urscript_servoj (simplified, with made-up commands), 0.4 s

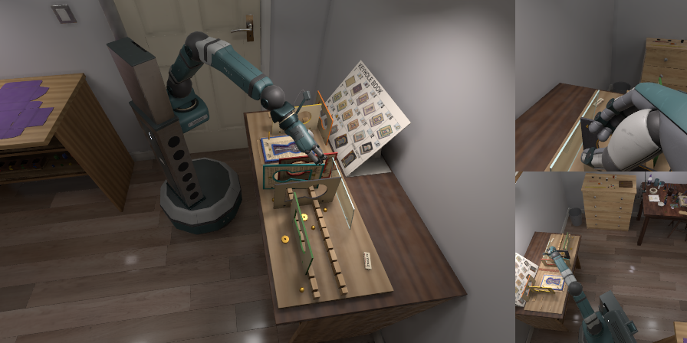R joints 86 36 67 23 54, 143 -764 206, 51 -40 -76, -60 -80 2, 19, tips 15 30 125, 24 64 125, 7 64 125. Torso joints 486. Base. Camera -381 -1052 811, 42 48 -77, 74 -67 -2
servoj([1.5094, 0.6350, 1.1735, 0.4024, 0.9405])
rq_move(203)
set_thumb([0.015, 0.030, 0.125])
set_index([0.024, 0.064, 0.125])
set_middle([0.007, 0.064, 0.125])
set_torso([0.486])
set_base([0.000, 0.000, 0.0000])

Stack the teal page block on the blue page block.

servoj([1.5117, 0.6514, 1.2266, 0.3328, 0.9391])
rq_move(218)
set_thumb([0.015, 0.032, 0.124])
set_index([0.024, 0.062, 0.125])
set_middle([0.007, 0.062, 0.125])
